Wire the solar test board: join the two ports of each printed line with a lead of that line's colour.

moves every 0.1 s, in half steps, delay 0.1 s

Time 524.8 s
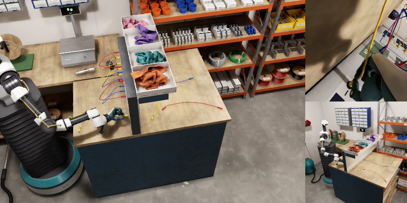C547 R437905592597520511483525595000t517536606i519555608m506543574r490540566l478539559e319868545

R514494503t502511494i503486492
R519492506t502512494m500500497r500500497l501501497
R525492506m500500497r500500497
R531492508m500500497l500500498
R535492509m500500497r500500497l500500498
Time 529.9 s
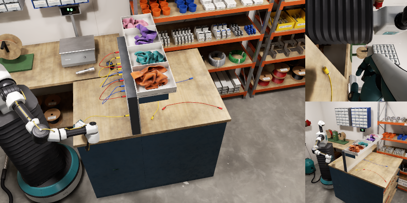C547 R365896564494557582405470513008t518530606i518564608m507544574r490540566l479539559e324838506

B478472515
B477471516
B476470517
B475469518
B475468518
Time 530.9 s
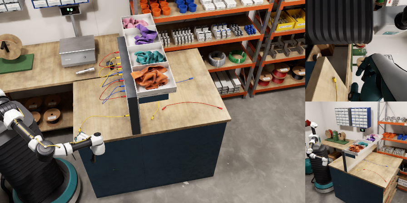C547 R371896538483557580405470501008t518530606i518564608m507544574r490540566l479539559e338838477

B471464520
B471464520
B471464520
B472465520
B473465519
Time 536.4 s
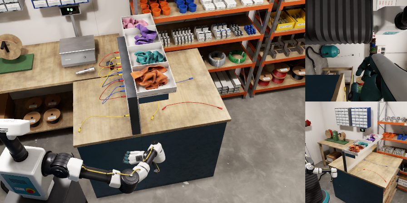C547 R446896498442557558420470448008t518530606i518564608m507544574r490540566l479539559e455838428

B497454529
B497452530
B497452531
B497451531
B497451531
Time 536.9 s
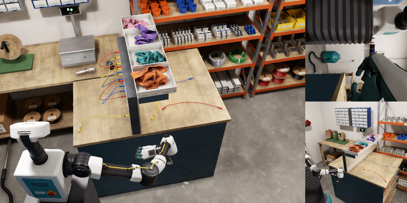C547 R466896507435557550427470439008t518530606i518564608m507544574r490540566l479539559e480838437

B496451532
B496451532
B496450532
B497449532
B497449532
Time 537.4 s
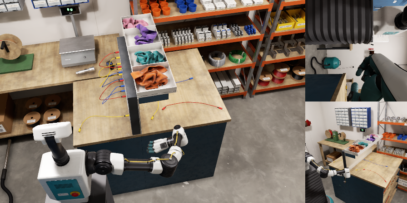C547 R481896515430557543433470432008t518530606i518564608m507544574r490540566l479539559e505838449

B497450532
B497450532
B497450532
B497450532
B496450532
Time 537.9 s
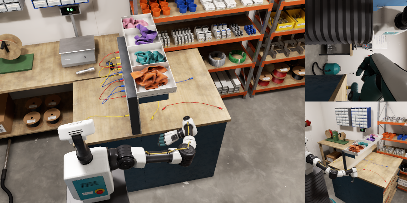C547 R498896527425557535442470424008t518530606i518564608m507544574r490540566l479539559e529837464

B496451531
B497451532
B497451532
B497451531
B497452530
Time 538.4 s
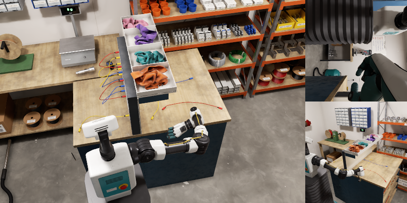C547 R513896542422557525452470417008t518530606i518564608m507544574r490540566l479539559e551838482

B497453530
B497454529
B497455529
B497456528
B497457528
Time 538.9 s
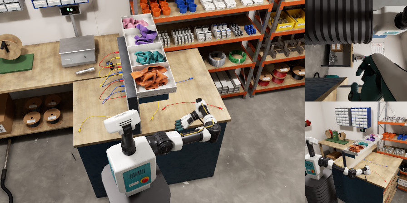C547 R526896557419557516461470413008t518530606i518564608m507544574r490540566l479539559e570837501

B497458527
B497458526
B497460525
B497461525
B497462525
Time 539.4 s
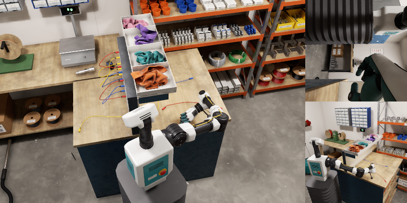C547 R535896571418557508470470409008t518530606i518564608m507544574r490540566l479539559e585838519

B497463523
B497465522
B497467521
B498469521
B498470519
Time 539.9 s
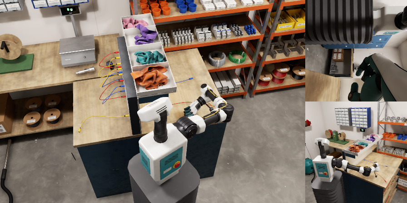C547 R542896583418557502478470407008t518530606i518564608m507544574r490540566l479539559e596837536

B498471518
B498473517
B498474517
B498476515
B498478514
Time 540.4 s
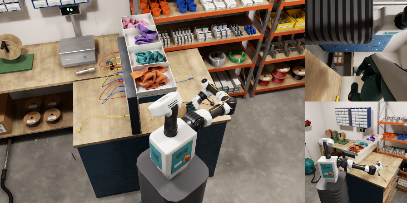C547 R547896593418557496484470406008t518530606i518564608m507544574r490540566l479539559e603837550

B498480513
B498482512
B499484510
B499486509
B499487508
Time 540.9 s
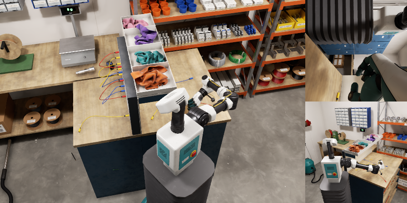C547 R549896600418557493488470405008t518530606i518564608m507544574r490540566l479539559e608837560

B499489507
B499491505
B499494504
B500496503
B500497502
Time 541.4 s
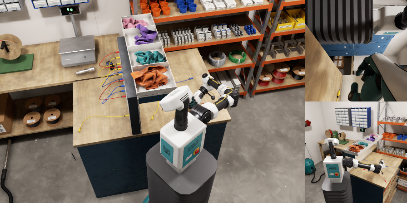C547 R551896603418557491490470405008t518530606i518564608m507544574r490540566l479539559e611837565

hold
hold
hold
hold
R482506492497502491500
R462514484493504481500
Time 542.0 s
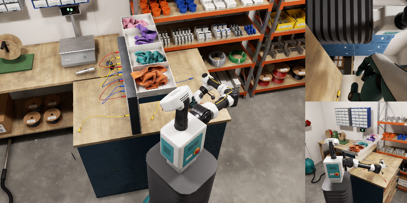C547 R551896604418557491490470405008t518530606i518564608m507544574r490540566l479539559e611838566

R436520481492510473500
R417520483490516467500
R408514493488524468500
R409504508490532474500
R410494526488538479500
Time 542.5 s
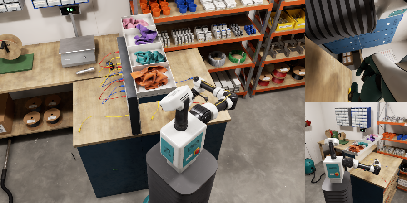C547 R535902601433574494472467410008t518530606i518564608m507544574r490540566l479539559e609844565

R414488540486542484500
R420488550482544485500
R425494553480544486500
R429506545477540483500
R433518531473536478500
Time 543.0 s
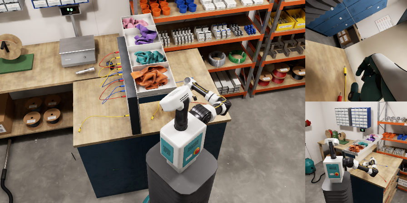C547 R514901611446584504437463432008t518530606i518564608m507544574r490540566l479539559e598858565

R436526511473532472500
R438532493473530467500
R441532477477530466500
R444528469483532466500
R447520464486536467500
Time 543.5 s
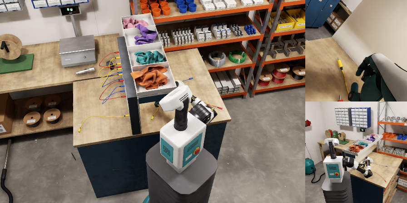C547 R498909613469595495413469462008t518530606i518564608m507544574r490540566l479539559e577874562

R453512464489538470500
R461504463493542475500
R468496465497546480500
R477492466501550485500
R485492469503548490500
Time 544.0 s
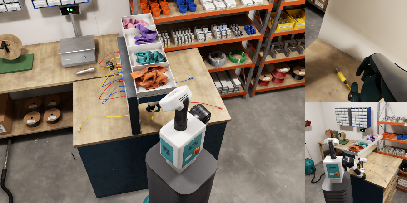C547 R487912604491599493400491499008t518530606i518564608m507544574r490540566l479539559e561886549

R493502475502538495500
R498512484501526497500
R501512491
hold
hold
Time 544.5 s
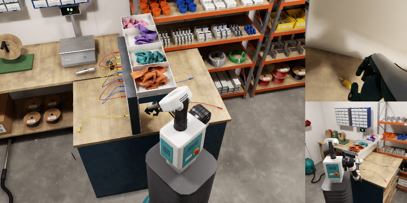C547 R485913599494600496404495528008t518530606i518564608m507544574r490540566l479539559e556892536

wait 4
R499498498
hold
hold
R500506500500504500500
R502516499500508500500
